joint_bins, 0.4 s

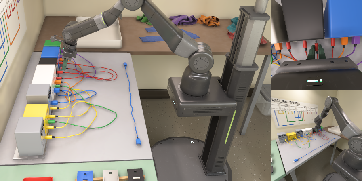R joints 12 59 59 4 48 -14, 731 -196 848, 27 0 -96, 0 -100 0, 11. Torso joints 431. Base. Camera 564 1259 1689, -13 -82 -56, -99 11 6

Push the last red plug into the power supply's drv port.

127 132 119 127 133 129 0 128 128 128 128
